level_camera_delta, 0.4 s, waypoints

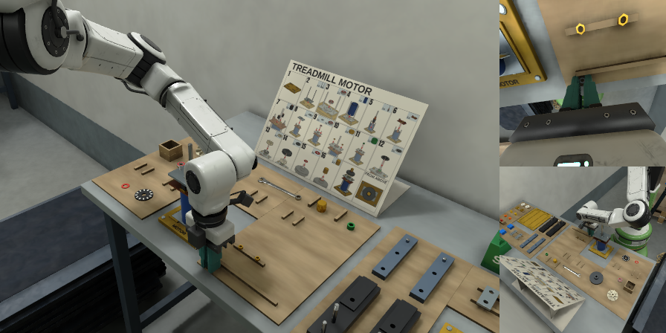R -60 674 654, 0 100 0, 74 0 -68, 11. Base. Camera 686, 2 55 84, 100 -3 0

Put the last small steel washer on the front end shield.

R500484500500500500497 B500500500
